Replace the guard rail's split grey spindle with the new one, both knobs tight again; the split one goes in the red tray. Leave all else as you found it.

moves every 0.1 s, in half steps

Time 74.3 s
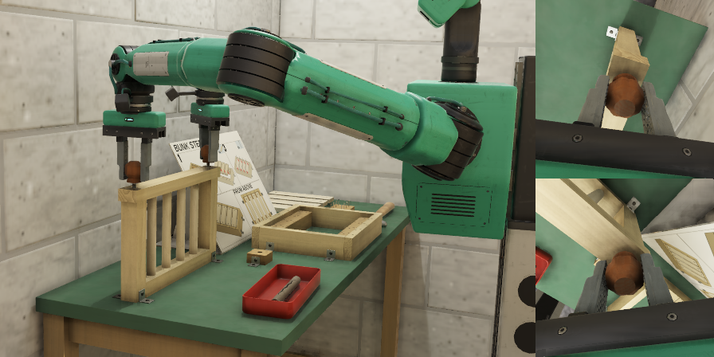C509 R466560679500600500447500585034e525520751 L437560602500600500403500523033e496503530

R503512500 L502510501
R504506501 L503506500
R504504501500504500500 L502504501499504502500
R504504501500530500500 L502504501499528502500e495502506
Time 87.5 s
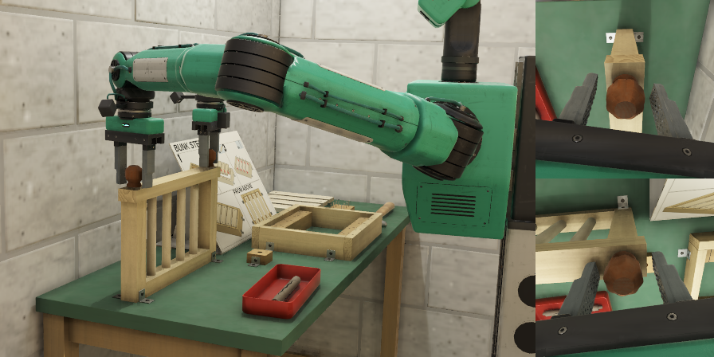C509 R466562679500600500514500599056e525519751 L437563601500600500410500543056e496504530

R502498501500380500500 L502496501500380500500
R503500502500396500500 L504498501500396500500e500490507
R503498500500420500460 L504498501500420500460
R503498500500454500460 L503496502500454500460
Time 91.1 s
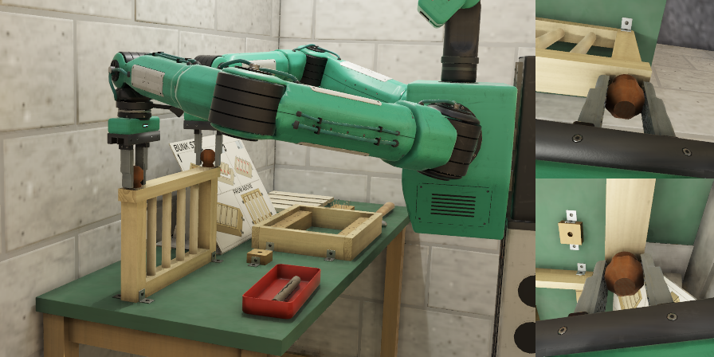C509 R466562679500600500401500510034e528503749 L437563602500600500460500408033e493516528

hold
R504498501500500500522 L502498501500500500523
hold
hold
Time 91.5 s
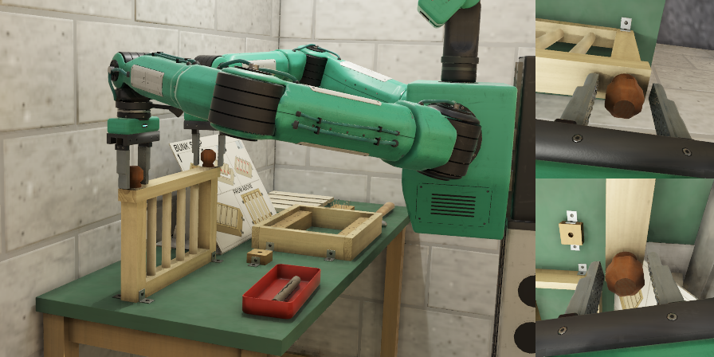C509 R466562679500600500401500511056e528503749 L436563602501600499459500409056e493516529

L504496501502498501500
R503498500500494500500 L504496501502494501500
R503498500500470500500 L502498501500470500500
R502498501500438500500 L502498501500440500500
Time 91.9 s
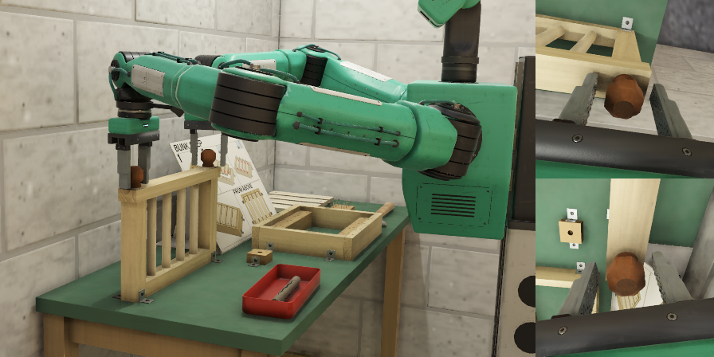C509 R466562679500600500400500502056e528503749 L437563601500600500468500405056e493516528

R502498501500408500500 L503498502500408500500e498492506
R503498502500388500500 L503498502500388500500
R503500502500378500500 L503496502500378500500
R502500501500376500500 L503498500500376500500e498492506
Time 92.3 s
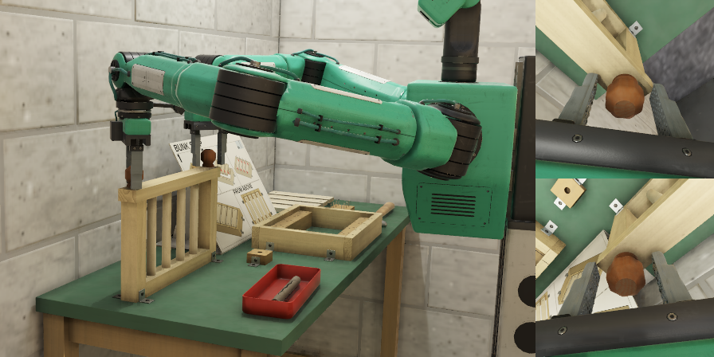C509 R466562679500600500426500433056e527507750 L437563602500600500541500409056e493515528

R503500500500374500500 L503498500500374500500
R503498500500374500500 L502498501500374500500
R503498502500376500500e496516499 L503498502501376498500e498492506
R503498502498378499500 L503498502501376498500
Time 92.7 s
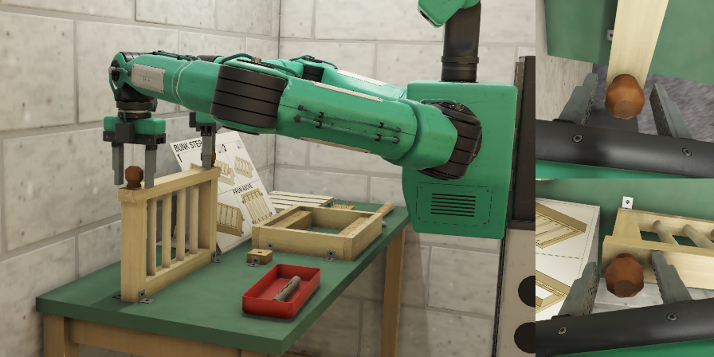C509 R466562679500600501507501400056e526511750 L436563602500600500597500476056e494513528

R503498500498376499500 L503496500500374500500e500486507
R503498500500376500500 L503498500500378500500
R502498501500376500500 L502496501500378500500
R503498502497374500500 L503498502501374498500e497492508
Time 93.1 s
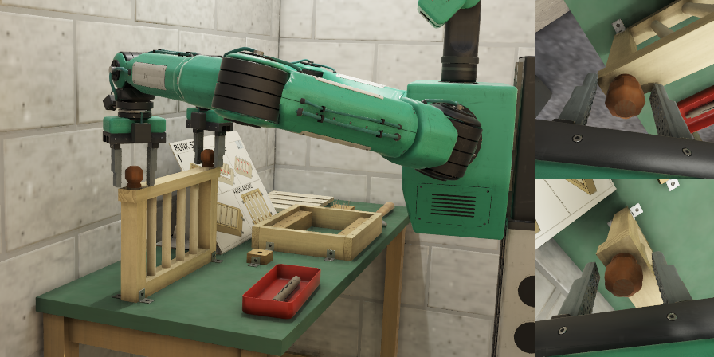C509 R466562679500600501582500443056e526514750 L436563601500600500579500561056e494511528

R503500502498374499500 L503498502501374498500
R503500502500376500500 L503498502500376500500e500486507
R503498500500376500500 L503498500500376500500
R503498500500376500500e497508498 L503496500500374500500e500486507
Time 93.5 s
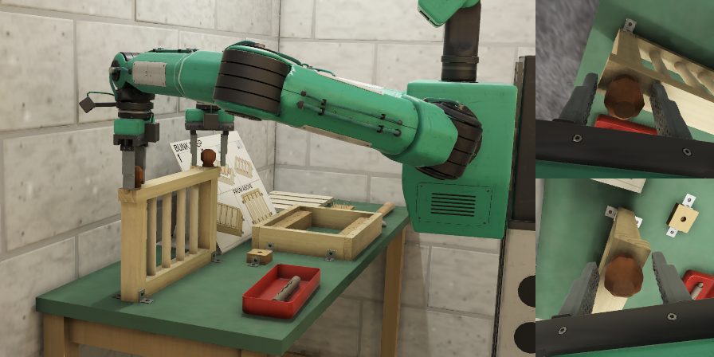C509 R466562679500600500596500529056e525517751 L436563602500600500502500600056e495508529

R503498500500374500500 L503498500501374498500
R502498501500374500500 L502498501500376500500e500484510
R503500502498376499500 L502498501500376500500
R503498502498376499500 L503496502500376500500
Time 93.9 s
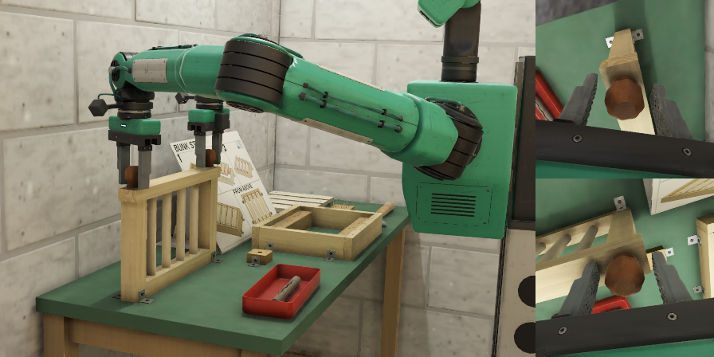C509 R466562679500600500546500589056e525519751 L436563601500600500430500571056e495505530

R502498501500376500500 L504496501500376500500e500488507
R503498500500380500500 L504496501500380500500
R503498500500396500500 L502498501500396500500e501486508
R503498502500418500460 L502500501500418500460
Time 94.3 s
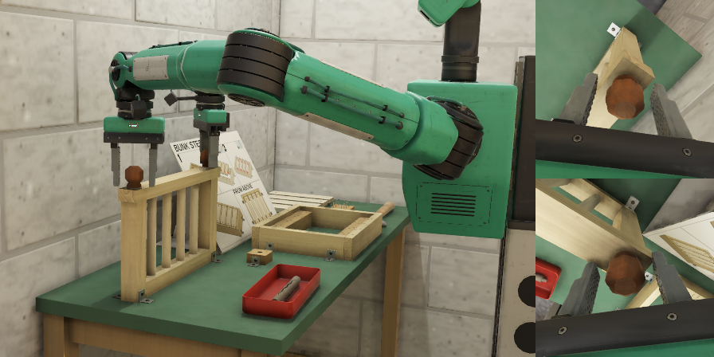C509 R466562679500600500454500589056e524521751 L437563601500600500401500484056e496503530

R503498502500454500460 L502496501500454500460
R502498501500484500460 L504496501500484500460
R503498500500498500467
R503498500500504500500 L502498501502504501500
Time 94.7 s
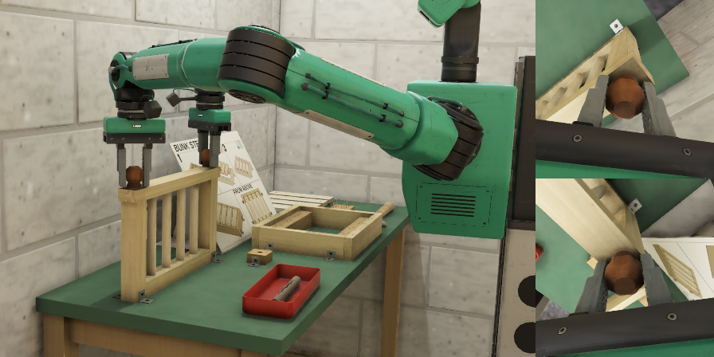C509 R466562679500600500437500577033e524522751 L437563602501600500407500464034e496502530

R503498500500530500500 L502498501502530501500
R503498500500562500500e500490497 L502498501499562502500
R503498500500592500500 L503498500499592502500
R503498500500612500500 L502498501499612502500e493514502
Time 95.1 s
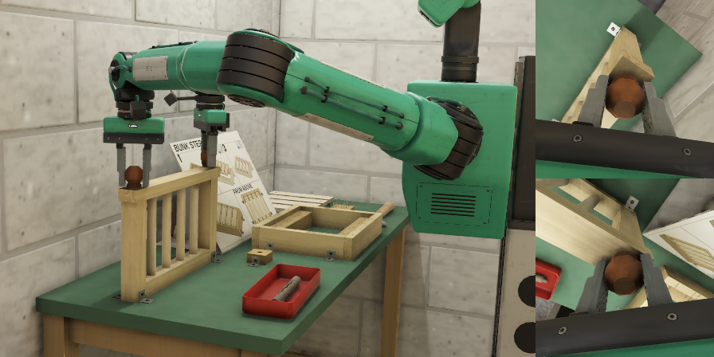C509 R466562679500600500472500596033e525520751 L437563602500600500400500503034e496504530

R502498501502622501500 L502498501499622502500
R502498501502624501500 L502498501500624503500e496510502
R502498501502626501500 L502498501502624501500
R503498502502626501500 L502498501502626501500
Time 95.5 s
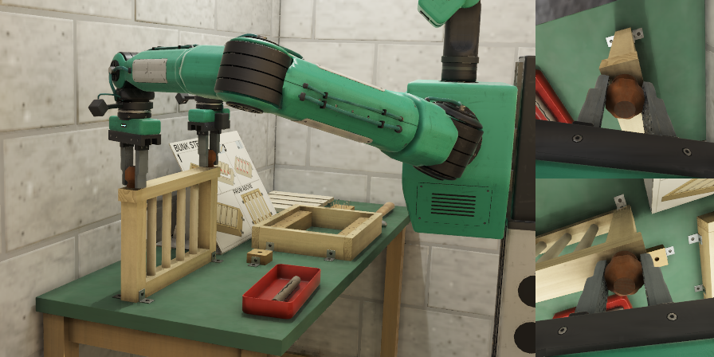C509 R466562679500600499557500582033e525519751 L437563602500600500439501579034e495506529

R503498502502626501500 L503498500502626501500e494516501
R503498502503624500500 L503498500502624501500
R503498502501624498500 L503498500502622501500e496510502
R505498504500622500500e501486498 L503498500502622501500
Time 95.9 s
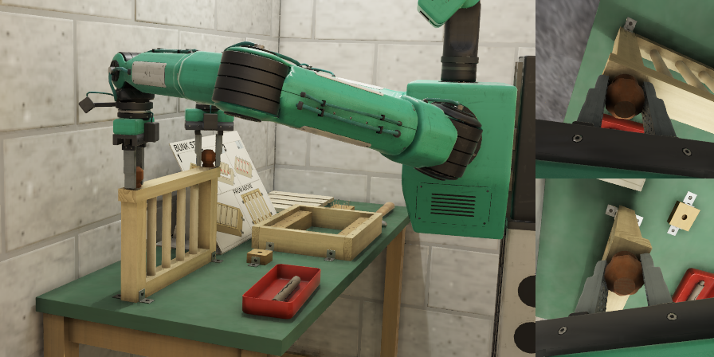C509 R466562678500600500600500506033e525517751 L437563602501600500524500597034e495509529

R505498504500624500500 L502498501502624501500
R505498504501624498500 L502498501502624501500
R505498504501624498500 L503498500502624501500e494518501
R505498504500624500500 L503498500500624500500
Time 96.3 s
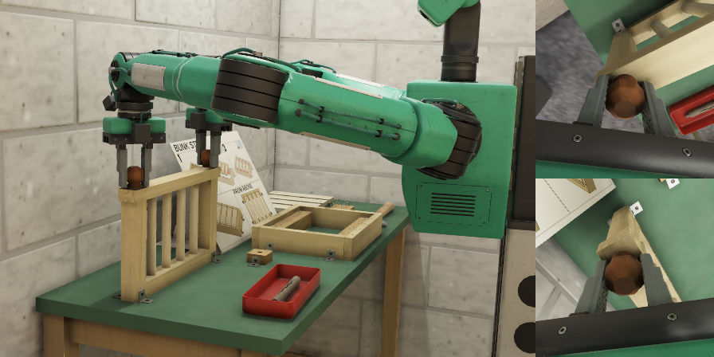C509 R466562679500600500567500426033e526514751 L437563602500600500591500541034e494512528

R508498503500626500500 L503498500500624500500e496508505
R508498503500626500500e502482497 L502498501500626500500
R508498503501624498500 L503498500499624502500
R507498500501622498500 L503498500499624502500
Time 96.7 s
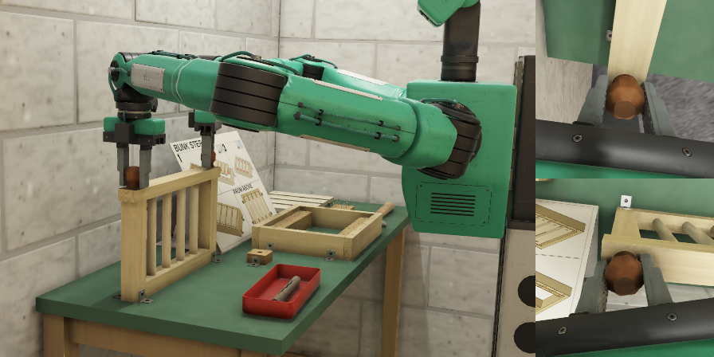C509 R466562679500600500482500402033e527510751 L437563602500600500589500454034e494513528

R507498500500622500500 L503498500500624500500e496510505
R507498500500624500500 L502498501502624501500
R507498500501624498500 L502498501502622501500
R506498499501620498500e502478491 L502498501502620501500e495510504
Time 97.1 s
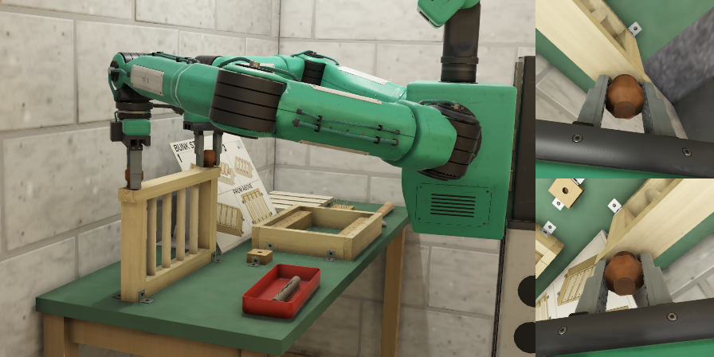C509 R466562679500600500412500452033e527507750 L437563602501600500519500402034e493516528

R506498499501604498500 L502498501502606501500
R506498499501580498500 L502498501502582501500
R506498499501546498500 L502496501502546501500
R506498499500518500500 L502496501502516501500
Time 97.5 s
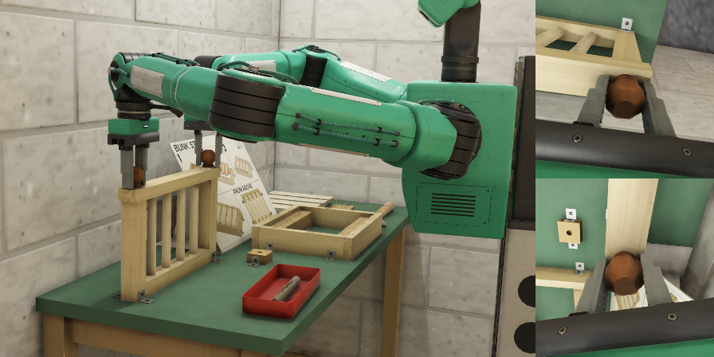C509 R466562679500600500400500509033e528503749 L437563602501600499461500408034e493517528

hold
L502496501502500501500
R504498498500498500523 L503496500502500501522
hold
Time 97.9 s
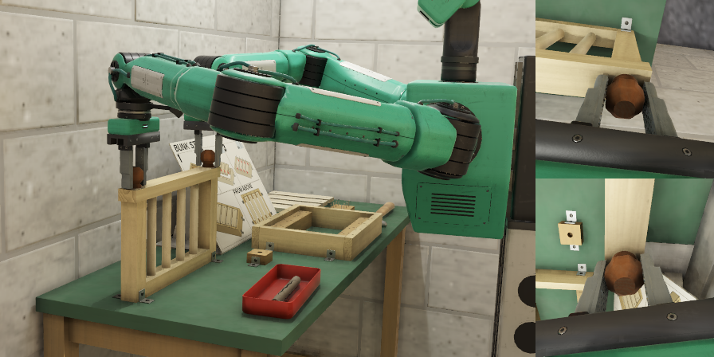C509 R466562679500600500401500511036e528503749 L436563602500600500460500408046e493517528

hold
hold
R503498502500494500500 L502500504500494500500
R503498502500470500500 L503500502500470500500
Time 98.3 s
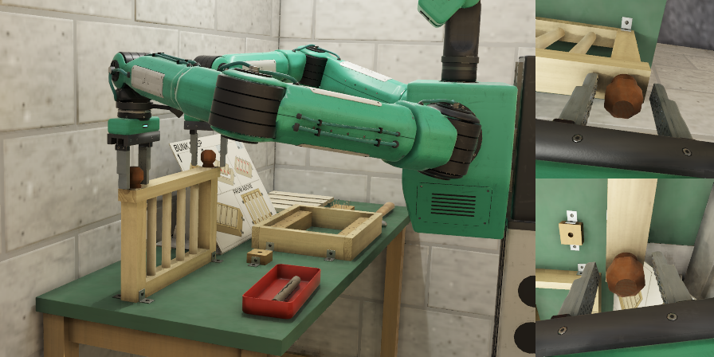C509 R466562679500600500400500509056e528503749 L437563601500600500461500408056e493517528

R503498502500440500500 L503498502500440500500e498492506
R502500501500408500500 L502496501500408500500
R502500501500388500500 L502496501500388500500
R503498502500378500500 L503498500500378500500e498492506
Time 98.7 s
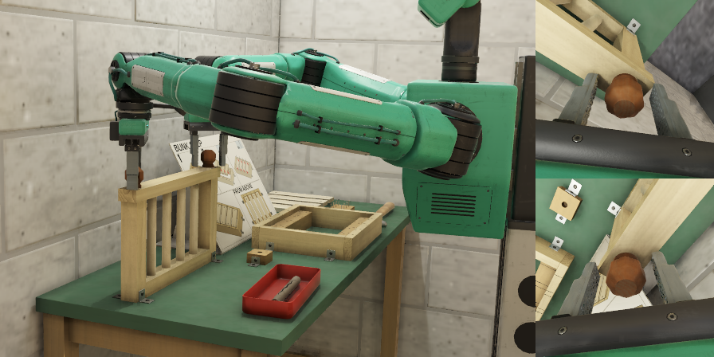C509 R466562679500600500413500451056e527507750 L436563602500600500520500402056e493516528

R502498501500376500500 L504498501500376500500
R504498501500376500500 L503496502500376500500e498492506
R503498500500374500500 L503498502501374498500
R502498501500376500500 L502498501501376498500e500486507
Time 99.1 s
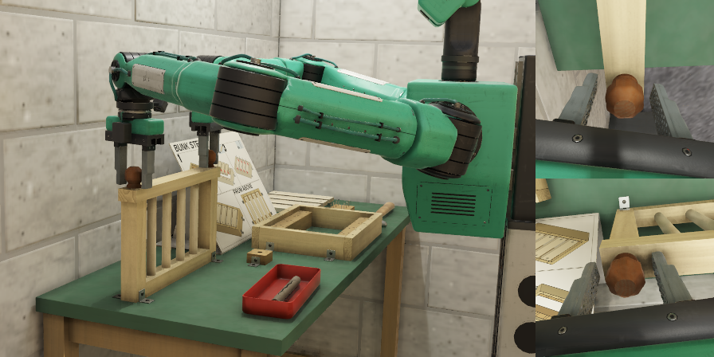C509 R466562679500600500484500401056e526510751 L437563602500600500589500455056e494514528

R502500501500376500500 L503498500500376500500
R504498501498376499500 L503496500500376500500
R504498501498376499500e496512499 L503498502501376498500e500490507
R502498501500376500500 L502498501501376498500
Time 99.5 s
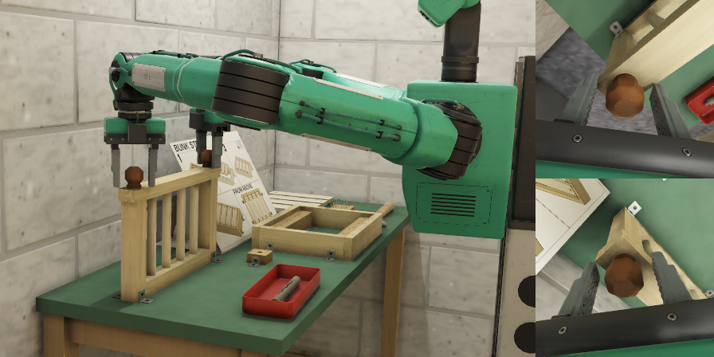C509 R466562679501600500568500426056e526514751 L437563602500600500591500542056e494512528

R502498501499376502500 L502496501500376500500
R504500501498376499500 L504498501500376500500e498492506
R503500502500376500500 L504498501500376500500
R502498501500376500500 L502498501501376498500e498488509
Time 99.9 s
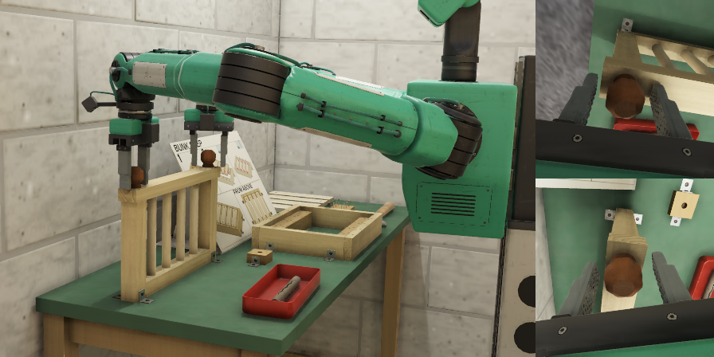C509 R466562679500600500600500508056e525516751 L437563602500600500523500597056e495509529

R503498500500376500500 L502498501501376498500
R503498500498376499500 L502496501500376500500
R503498502500376500500 L504498501500376500500e500486507
R503498502500374500500 L504498501500374500500
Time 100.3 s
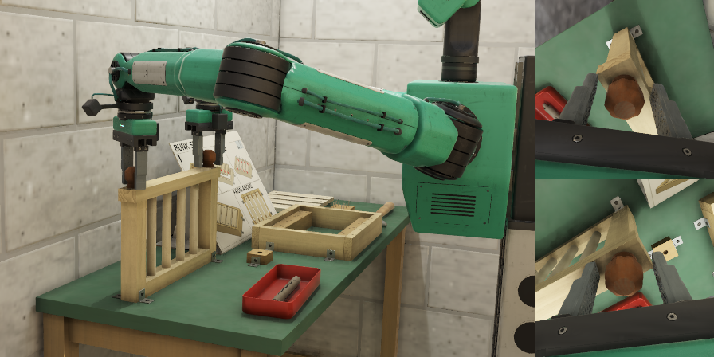C509 R466562679500600500556500583056e525519751 L436563602500600500438500578056e495507529

R503498500500376500500 L504496501500376500500
R503500500500376500500 L502498501500376500500e500486510
R502500501500380500500 L502498501500380500500
R503498502500396500500 L502496501500396500500
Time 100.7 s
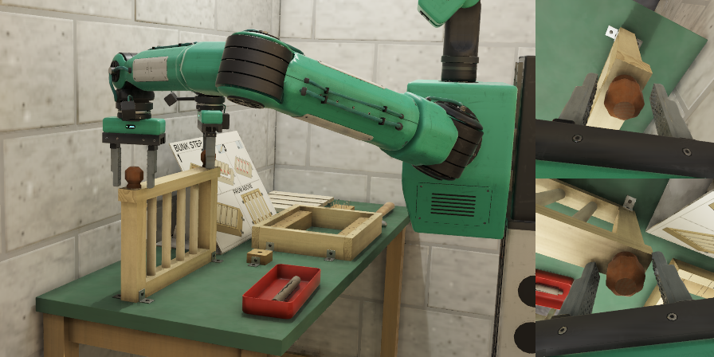C509 R466563679500600500470500596056e525522751 L436563601500600500400500501056e496503530

R503496502500420500460e498500496 L503498502500420500460e500490507
R503498500500454500460 L502498501502454501460
R502498501500482500460 L504496501500482500460
L503498500500498500465
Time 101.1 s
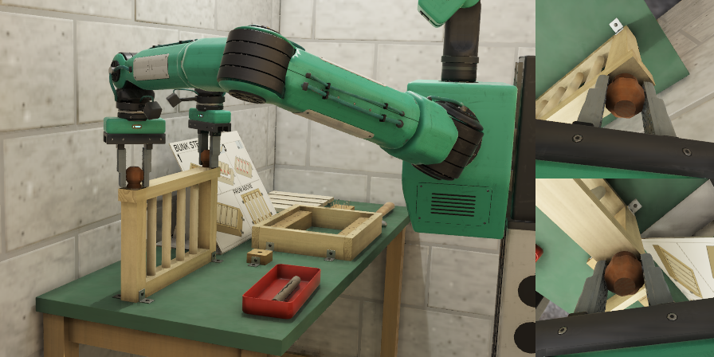C509 R466562679500600500437500577034e525521751 L436563602500600500407500463033e496502530

R503498500500506500500 L503498500500506500500
R503498500500528500500 L503498500500530500500
R503498500500552500500 L503498500500558500500
R503498500500580500500 L503498500500588500500e493514502
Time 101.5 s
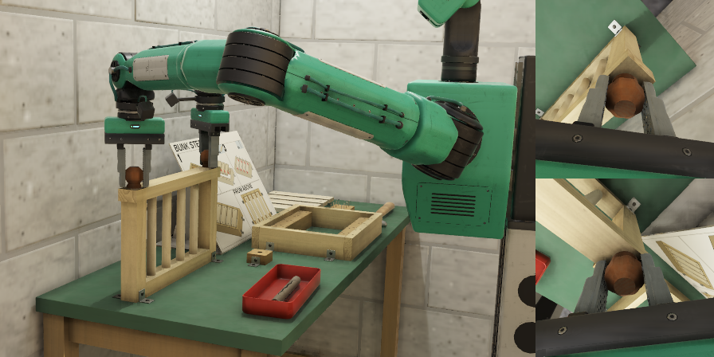C509 R466562679500600500447500585034e525521751 L436563602500600500403500477033e496503530

R503498500500598500500 L503498500500608500500
R502498501500606500500 L503498500499618502500e493516502
R502498501500608500500 L503498500499620502500
R502498501500608500500 L503498500500620500500e495512504
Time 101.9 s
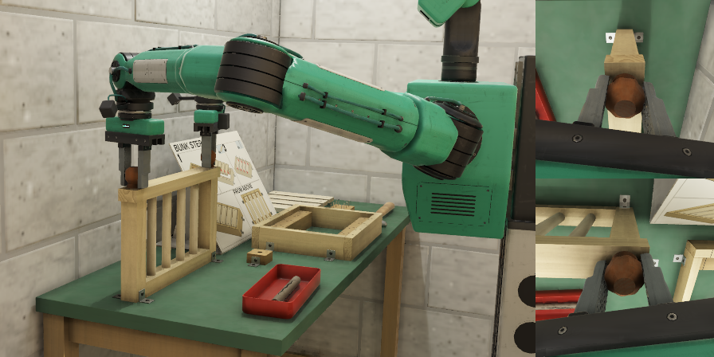C509 R466562679500600500524500597034e525520751 L437563602500600500421500561033e495506529

R503498502500608500500 L503498500500620500500
R503498502502608501500e501488498 L501498498500620500500e496512502
R503498502502610501500 L500498500500620500500
R503498502500610500500 L500498500502622501500e495510504
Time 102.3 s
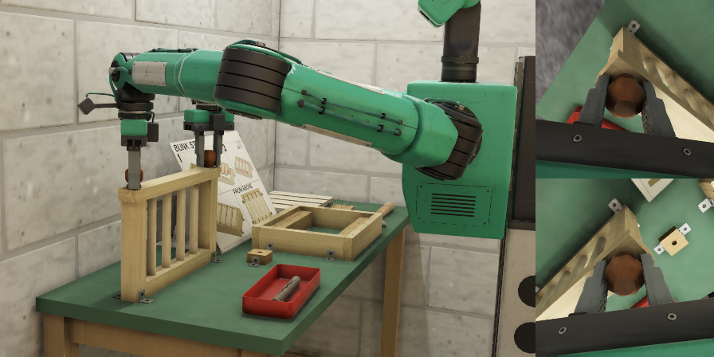C509 R466563679500600500586500551034e525518751 L437563602500600500496500600033e495509529

R503498502500608500500 L500498500502620501500
R503498502500610500500 L502498501502622501500
R505498504500608500500 L502498501500620500500e495514504
R505498504500608500500 L502498501500620500500
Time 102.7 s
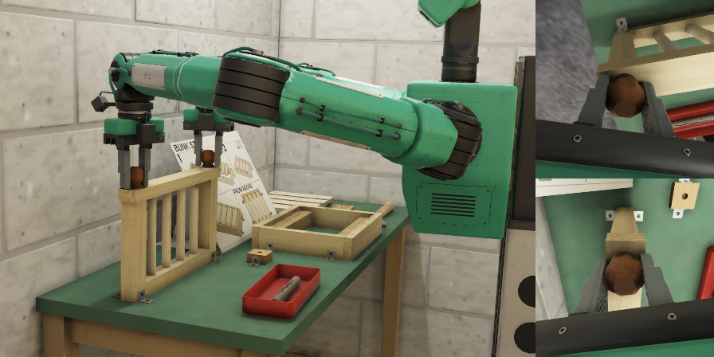C509 R466563678500600500597500475034e525516751 L437563601500600500574500567033e494511529

R505498504500608500500e500486497 L502498501499620502500e496508505
R505498504500608500500 L502498501500620503500
R506498502500608500500 L502498501502620501500
R506498502501608498500 L502498501499620502500e495512504
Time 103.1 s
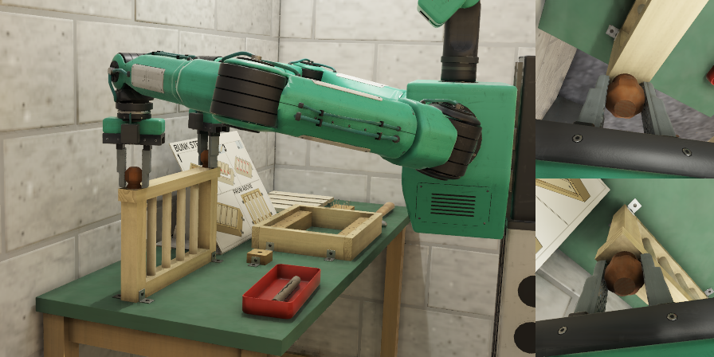C509 R466563679500600500551500414034e526513751 L437563601501600500599499487033e494514528

R506498502501608498500 L502498501499620502500
R506498502500608500500 L503498502500620503500e496506505
R506498502502608501500 L503498502502618501500
R504498501502594501500 L503498502502604501500
